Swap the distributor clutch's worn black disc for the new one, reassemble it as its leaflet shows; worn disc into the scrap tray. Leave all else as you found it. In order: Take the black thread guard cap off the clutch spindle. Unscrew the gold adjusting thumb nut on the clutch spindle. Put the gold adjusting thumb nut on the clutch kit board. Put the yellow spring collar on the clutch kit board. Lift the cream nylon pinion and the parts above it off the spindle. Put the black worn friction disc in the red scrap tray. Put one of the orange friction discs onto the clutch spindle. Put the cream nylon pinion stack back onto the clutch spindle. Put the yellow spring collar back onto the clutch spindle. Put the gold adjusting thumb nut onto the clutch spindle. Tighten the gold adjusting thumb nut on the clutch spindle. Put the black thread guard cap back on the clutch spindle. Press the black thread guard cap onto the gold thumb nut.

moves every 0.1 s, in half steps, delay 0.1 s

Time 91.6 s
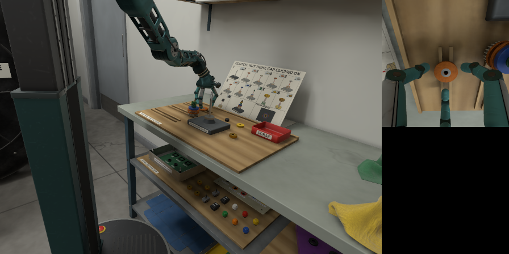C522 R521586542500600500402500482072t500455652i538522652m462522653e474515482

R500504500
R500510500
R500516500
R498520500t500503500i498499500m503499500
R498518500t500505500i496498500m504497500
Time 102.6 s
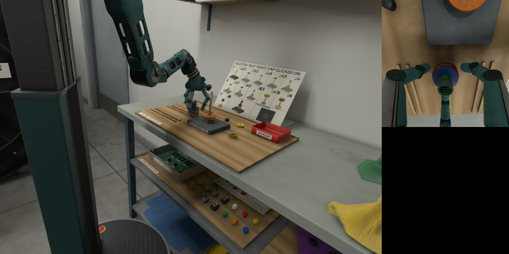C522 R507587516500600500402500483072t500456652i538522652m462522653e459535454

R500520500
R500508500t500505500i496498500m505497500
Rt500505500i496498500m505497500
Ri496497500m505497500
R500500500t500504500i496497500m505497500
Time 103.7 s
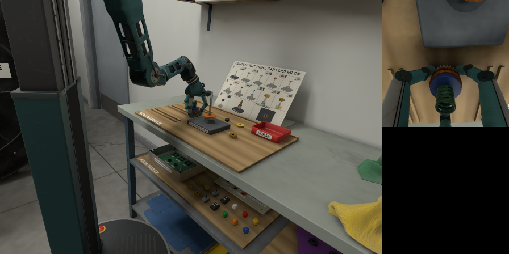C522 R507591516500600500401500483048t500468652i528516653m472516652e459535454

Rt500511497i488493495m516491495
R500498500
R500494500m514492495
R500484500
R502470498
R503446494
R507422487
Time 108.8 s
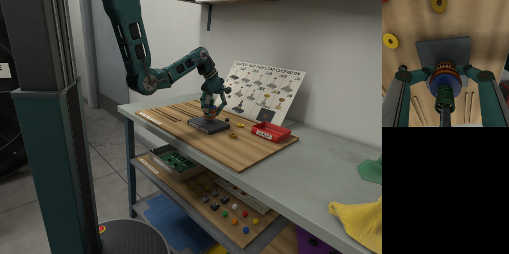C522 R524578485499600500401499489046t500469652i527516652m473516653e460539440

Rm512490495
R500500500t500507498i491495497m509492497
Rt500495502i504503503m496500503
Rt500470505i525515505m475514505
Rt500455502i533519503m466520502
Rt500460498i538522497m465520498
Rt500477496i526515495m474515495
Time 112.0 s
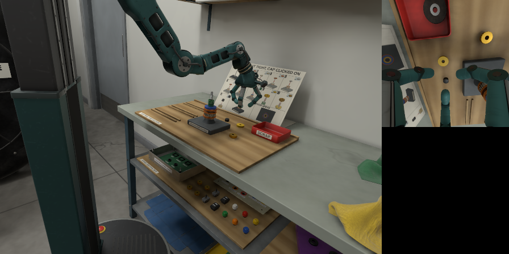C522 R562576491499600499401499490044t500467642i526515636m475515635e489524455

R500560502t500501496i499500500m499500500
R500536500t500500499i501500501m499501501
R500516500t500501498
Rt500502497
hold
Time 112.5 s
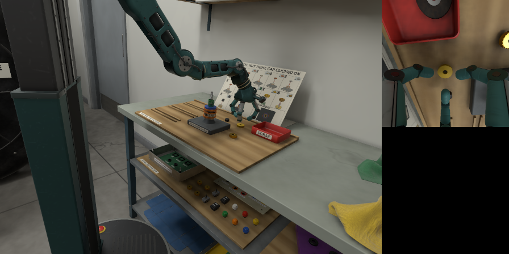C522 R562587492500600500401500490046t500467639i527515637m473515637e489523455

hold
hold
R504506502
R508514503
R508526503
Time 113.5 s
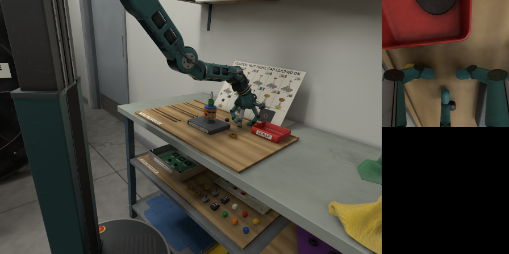C522 R564595492500600500401500490045t500469636i527516637m473515637e492521456

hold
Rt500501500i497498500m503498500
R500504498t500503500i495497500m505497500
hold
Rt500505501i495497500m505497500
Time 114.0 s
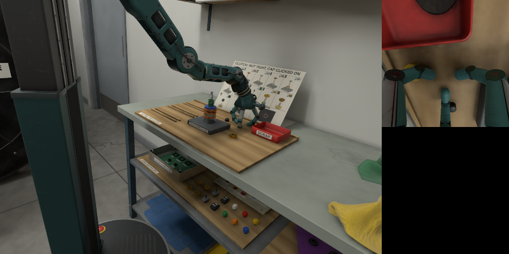C522 R564596492501600500401501490038t500471636i523513637m477513637e492521456

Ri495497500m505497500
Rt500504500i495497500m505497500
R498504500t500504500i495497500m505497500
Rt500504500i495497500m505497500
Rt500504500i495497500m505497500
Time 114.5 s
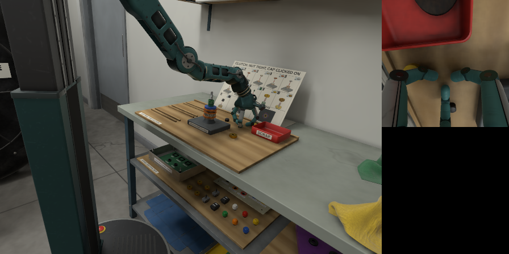C522 R564596492501600500401501490023t500477637i516509637m484509637e492521456

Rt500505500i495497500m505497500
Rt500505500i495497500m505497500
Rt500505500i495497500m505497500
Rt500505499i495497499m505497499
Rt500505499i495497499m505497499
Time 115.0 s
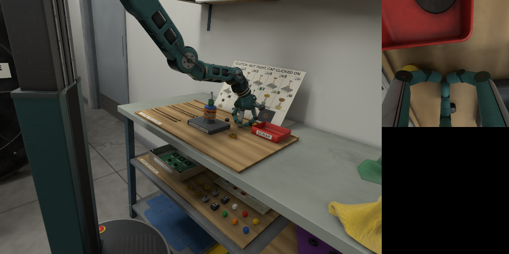C522 R564596492500600500401500490007t500484637i509505637m492505637e492521456

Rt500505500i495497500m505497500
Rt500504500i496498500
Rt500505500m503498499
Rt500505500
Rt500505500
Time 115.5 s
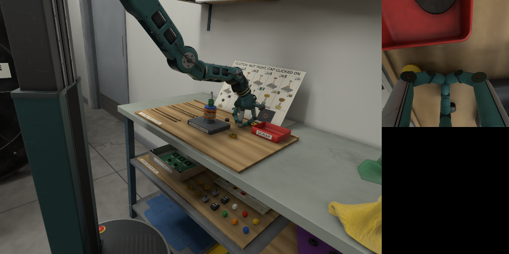C522 R564596492500600500401500490000t500491637i507504639m493504639e492521456

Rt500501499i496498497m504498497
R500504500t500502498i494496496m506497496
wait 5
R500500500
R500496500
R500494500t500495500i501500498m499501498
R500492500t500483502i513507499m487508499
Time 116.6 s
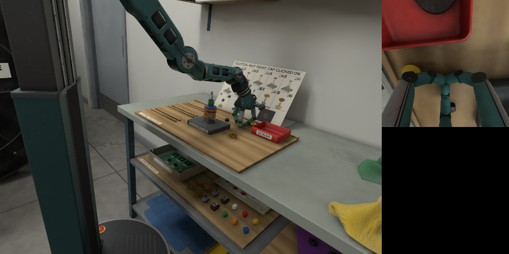C522 R564595492500600500401500490000t500492637i507504639m493504639e492521456

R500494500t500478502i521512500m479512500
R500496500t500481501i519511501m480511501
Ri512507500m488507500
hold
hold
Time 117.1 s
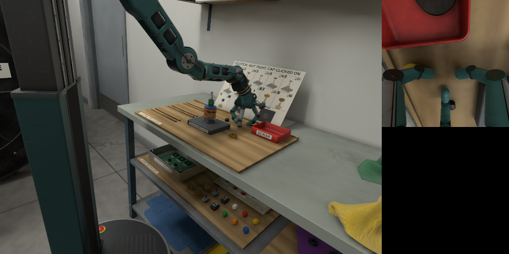C522 R564594492500600500401500490048t500467638i528516638m472516638e492521456

hold
hold
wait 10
R500494500
R500486500
R500476500
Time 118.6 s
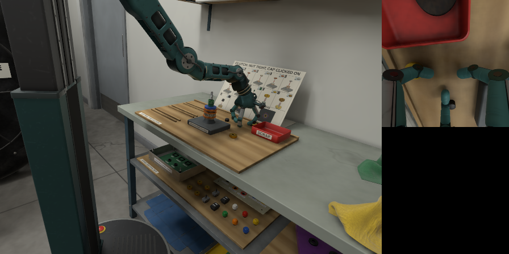C522 R564593492500600500401500490050t500467638i529517638m471517638e491521456

R500470500t500502499i498499499m501499499
R500472500t500503499i497498499m503498499
R500482500t500502499i499499499m501499499
R500492500t500502499i497498499m503498499
Rt500500499i500500499m500500499
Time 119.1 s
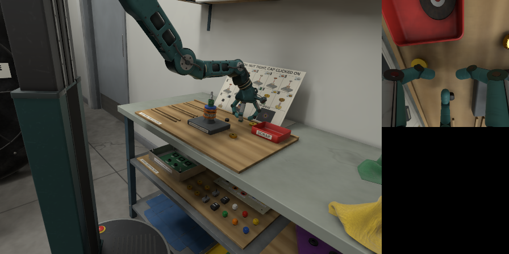C522 R564588492500600500401500490045t500469637i527515637m473515637e490522456

Rm499500500
Rt500499500i501501500
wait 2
R500498500
Re500506500
Re498516498
Re498524498
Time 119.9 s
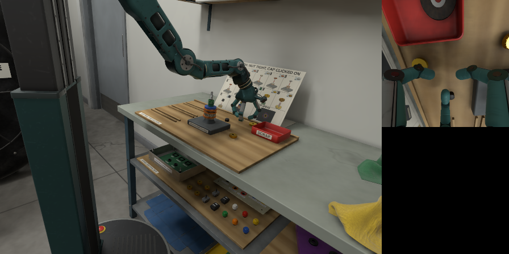C522 R564587492500600500401500490046t500469636i527515636m473516637e490524455

R500498500e498530498
Re500534500
Re500538500
Re502540500
Re502540502
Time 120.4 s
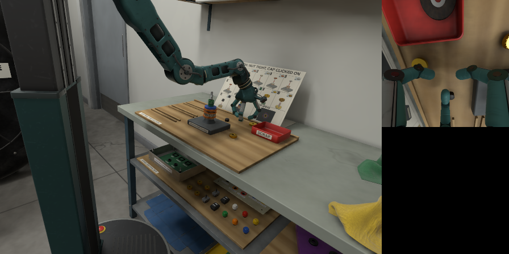C522 R564587492500600500401500490046t500469636i527515636m473516637e490533455

Re504540502
Re504538503
R500500500e504534503
Re504528503
R500500500e504522503
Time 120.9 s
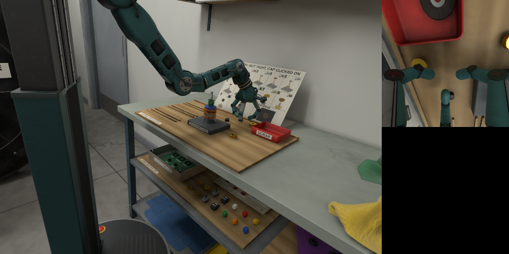C522 R564587492500600500401500490046t500469636i527515636m473516637e491542456

Re504518502
hold
hold
hold
hold
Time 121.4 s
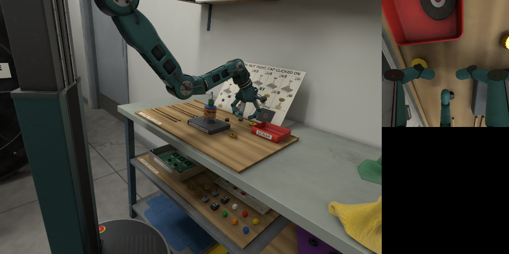C522 R564587492500600500401500490046t500469636i527515636m473516637e491544456

R502498500500502500500
R504494502500504500500
R513494505500510500500
R519498508500518500500
R529500511500526500500
R536500512500530500500
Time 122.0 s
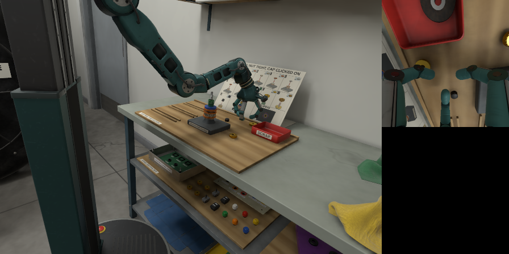C522 R567586493500600500400500500046t500469636i527515636m473516637e495540459

R540500513500534500500
R540500513500534500500
R534500512500528500500
R525500509500520500500
R515504504500514500500
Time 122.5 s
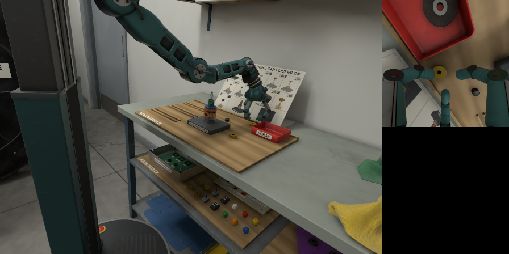C522 R576587496499600500404499527046t500469636i527515636m473516637e505527466

R506508501
R502508500500502498500
hold
hold
hold
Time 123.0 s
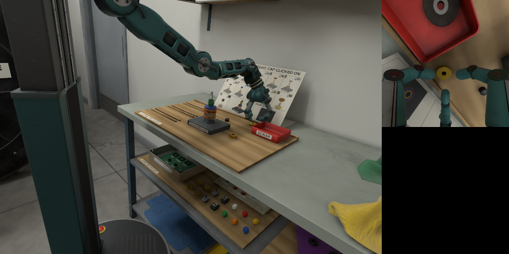C522 R578588497500600500405500531046t500469636i527515636m473516637e506525466

hold
R500508500
R500516500
R500528500
R500536500
R500534498
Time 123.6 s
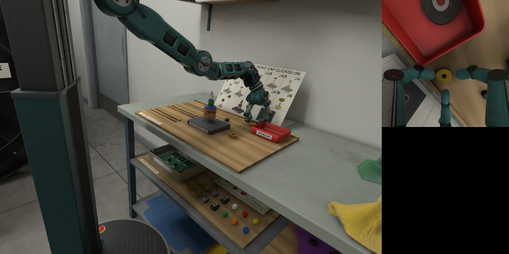C522 R578593497500600500405500531046t500469636i527515636m473516637e506523467

R500524498
hold
hold
hold
R500502500t500504500i496498500m504497500e502500502
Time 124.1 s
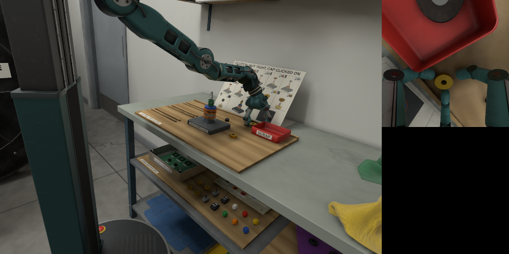C522 R578596497500600500405500531046t500469636i527515636m473516637e507522467

Rt500509500e502500502
Rt500506500i496498500m504497500
R500500500t500504500i496498500m504497500
Rt500497500i496498500m501500500
Rt500499499i499499499m502499499
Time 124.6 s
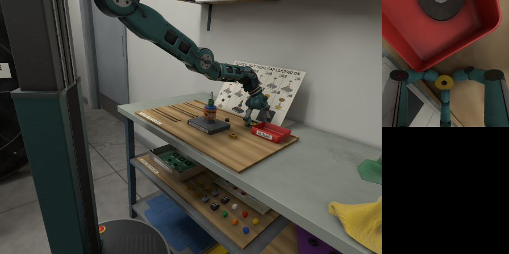C522 R578596497500600500405500531034t500475637i521512636m477513637e507522467

Rt500503497i496498497m505497496
Rt500508496i492495495m510494494
Rt500508497i491495495m510494494
Rt500504499i495497498m506496497
hold
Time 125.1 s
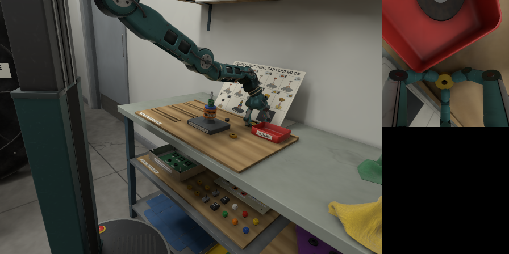C522 R578596497500600500405500531030t500476635i519511635m480512635e507522467

R500500500
hold
hold
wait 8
R500496500
R500484500e502480502
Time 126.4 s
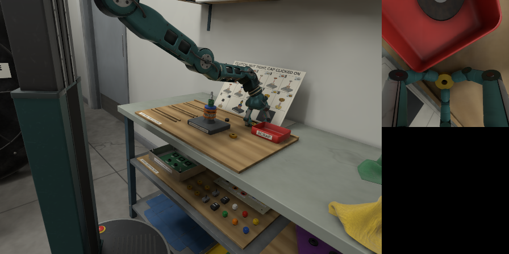C522 R578596497500600500405500531030t500476636i519511635m480512635e507522467

R500468500e502460502
R500452500e502448502
R498444498t500505498e498458498
R500440500m506497497e496460498
R500444500i494497497m507496497e498458498
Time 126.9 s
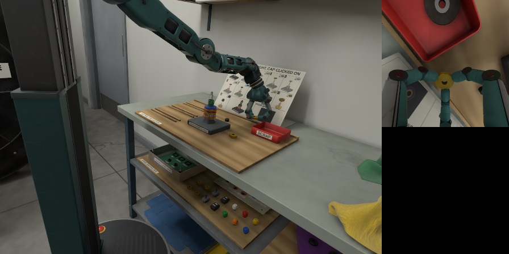C522 R578584497500600500405500531030t500476636i519511635m480512636e507512467

R500450500t500505497m508496496e500454500
R500454498t500506496i493496495m509495495e502452502
R500460500i492496495e504446503
R500472500e506450503
Re504476503
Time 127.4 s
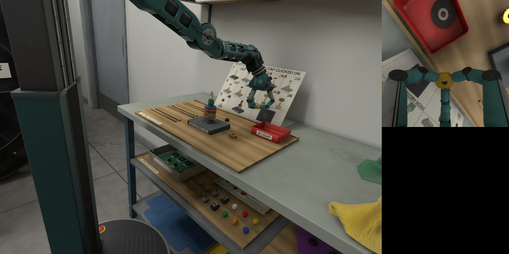C522 R578573497500600500405500531029t500476635i519511635m480512636e507499467

hold
hold
hold
hold
R492492497
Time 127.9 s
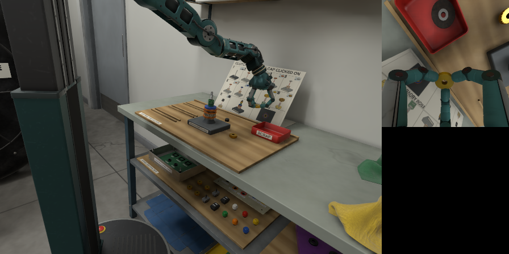C522 R578573497500600500405500531029t500476635i519511635m480512636e507498468

R479484494500496500500
R463474492500492500500
R450462490500488500500
R438452485500486500500
R425442483500484500500
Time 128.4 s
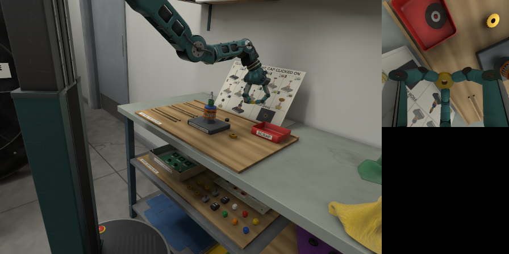C522 R568566494500600500403500524029t500476635i519511635m480512636e496515462

R415438480500480502500
R407440479498478502500
R403448477498478502500
R397462478500476502500
R396476476500476500500
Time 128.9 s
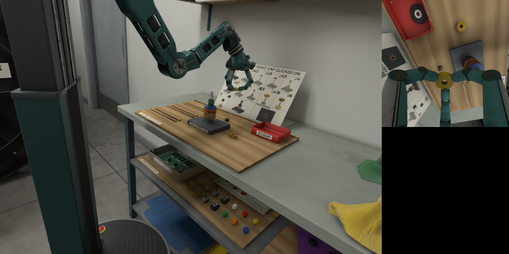C522 R543552489500600500400500505029t500476635i519511635m480512636e481528455

R401490478500478500500
R419498482498482502500
R442502487498486502500
R467506494500492502500
R486516498
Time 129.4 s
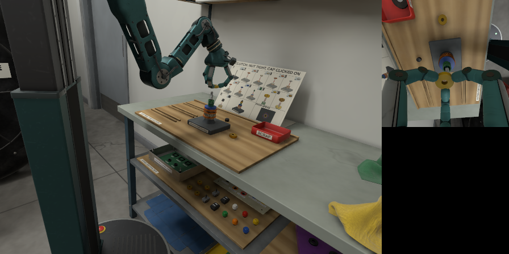C522 R525552485501600500400501490029t500476635i519511635m480512636e469535448

R496518500
hold
R500502500
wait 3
R500502500
R500504500
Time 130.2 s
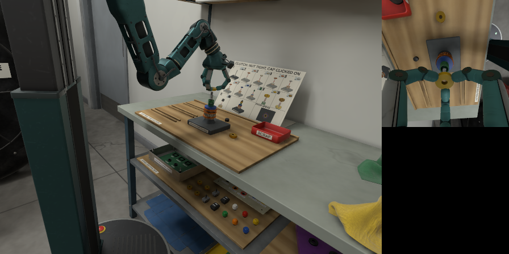C522 R524554485500600500400500490029t500476635i519511635m480512636e467536447

R500508500
R500508500t500506497m510495494
R500508500
R500506500
R500504500
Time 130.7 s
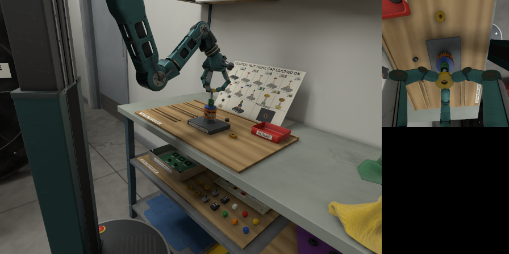C522 R524556485500600500401500490029t500476635i519511635m480512636e467536447

R500504500t500503499i495498498m507497496
Ri495498498m507497496
R500502500i495498498m507497496
Rt500504498i495498497m507497496
hold
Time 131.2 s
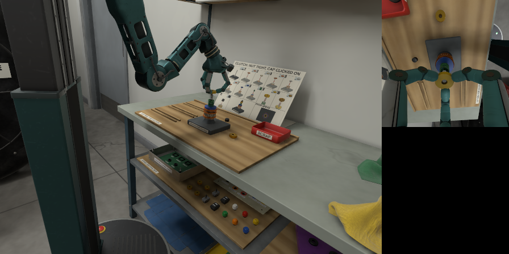C522 R524557485500600500400500490030t500476636i519511635m480512636e466536446

hold
R500506500
R500516500
R500528500
R500532498
R500528498
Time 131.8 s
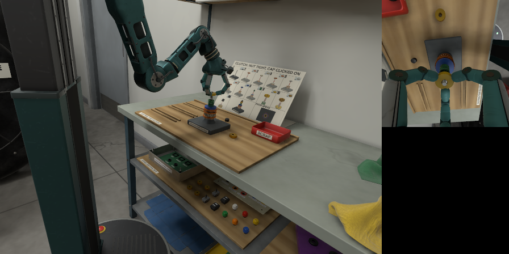C522 R524561485500600500401500490030t500476636i519511635m480512636e464537445

R500518500t500503498i496499498m505498497
R500508500t500501499i499500499m502499499
Rt500499500i501500500m499500500
Rt500499500i501501500m499501500
Rt500498500i502501500m498501500
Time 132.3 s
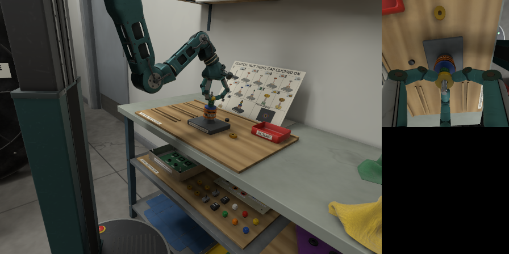C522 R524564485500600500400500490032t500475636i520511635m479512636e463538444

Rt500498500i502501500m498501500
Rt500494500i505503500m495503500
Ri506504501m495503500
hold
hold
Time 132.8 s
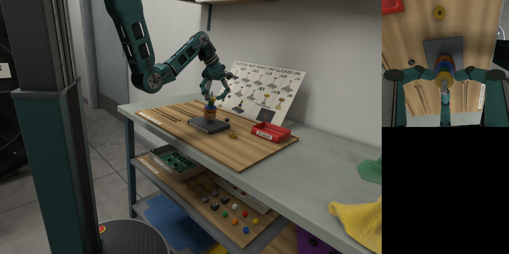C522 R524564485500600500400500490044t500469636i525515635m474515636e463538444

Rt500499501i502501501
hold
R500498500m499500500
R500494500
R500494500
R500494500
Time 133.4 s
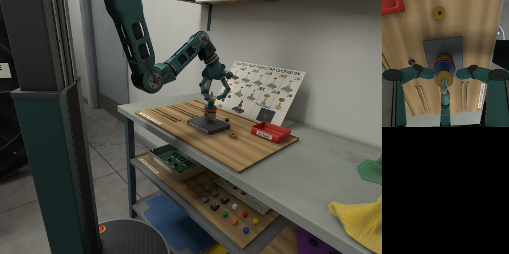C522 R524564485500600500400500490048t500467637i528516637m472516636e464537444

hold
hold
R500498500
hold
hold
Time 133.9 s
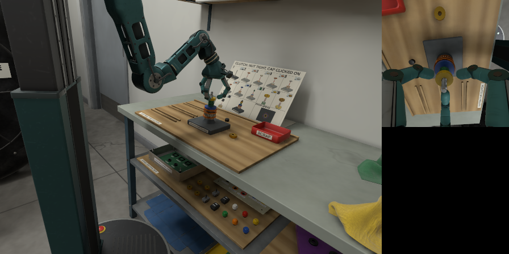C522 R524563485500600500401500490048t500467637i528516637m472516636e464537444

R500488500
R500472500
R500448500
R500434500
R503440496
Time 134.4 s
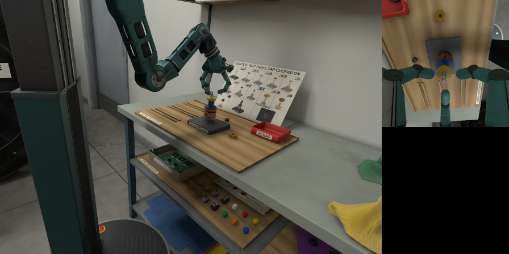C522 R524553485500600500400500490048t500467637i528516637m472516636e468536447

R511460491498502500500t500503500i498499500m502499500
R521480477498508500500t500502500i498499499
R532498466500516500500t500504499i494497498m505497498
R546522448500522502500t500502500i499500500m501500500
R557542437500526500500t500501500i500500501m500500501
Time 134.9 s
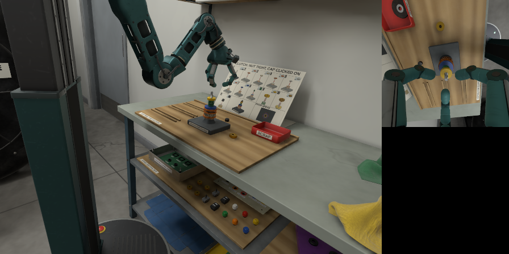C522 R531550478500600500400500500040t500471636i524514635m475514635e472534447

R557568439500526500500
R548586450500522498500
R539600457500518498500
R536604461500518498500
R532598464500516498500
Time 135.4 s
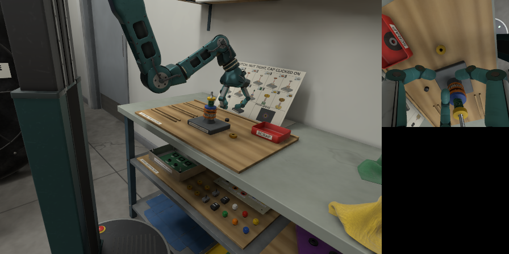C522 R543572464499600500402499520042t500471636i525515637m474515637e471536440

R528586468500512498500
R521560477500508498500
R512538486500506498500
R505518495
hold
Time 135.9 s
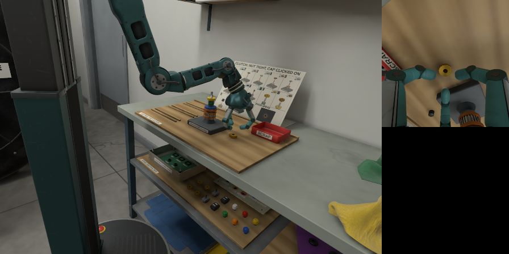C522 R548586459500600500404500527042t500471636i525515637m474515637e471537438

R500500500500500500500
hold
hold
R500508500
R500518498500502500500
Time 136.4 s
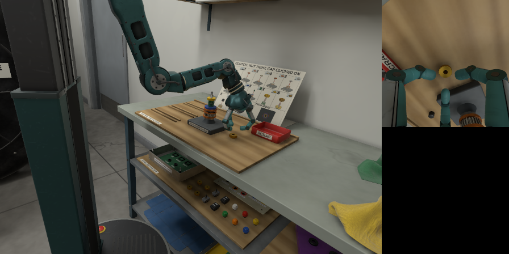C522 R548587459500600500404500527042t500471636i525515637m474515637e471537438

R500534498
R500544498
R500540500
R500526500
R500512500
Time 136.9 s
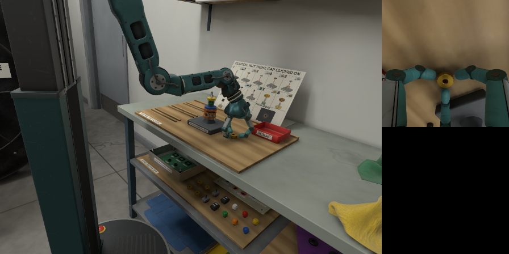C522 R548595459500600500404500528042t500471636i525515637m474515637e470537438

hold
hold
Rt500503500i497499500m503499500
Rt500505500i496497500m504497500
R500502500
Rt500504500i495497500m505497500
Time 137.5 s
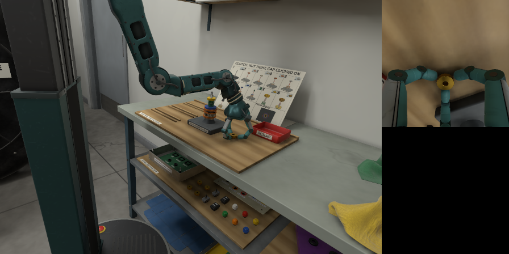C522 R548596459500600500404500528034t500475636i522513637m478513637e470537438

Ri496497500m505497500
Rt500503500i495497500
Rt500498500i495497500m500500499
Rt500501498i496498497m504498497
Rt500504497i494496495m507496495
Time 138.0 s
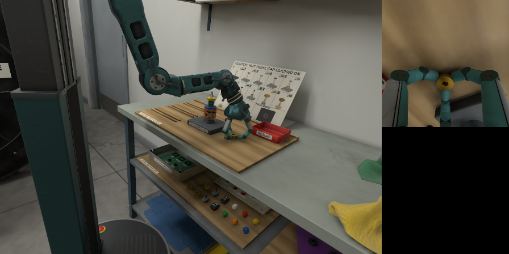C522 R548596459500600500404500528028t500476636i517510637m480511637e470537438

Rt500503498i496498496m506497497
Ri496497497m506496497
Rt500503498i495497496m507496496
R500500500i494497496m508496495
Rm508496496
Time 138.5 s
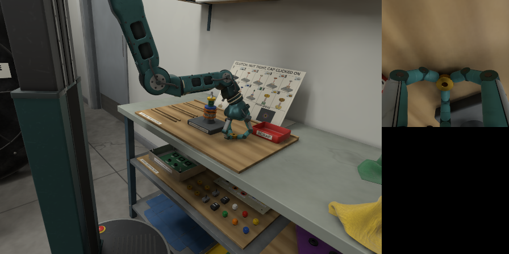C522 R548596459500600500404500528026t500478635i517510635m481511636e470537438

Ri494497497
hold
hold
hold
R500496500
R500494500
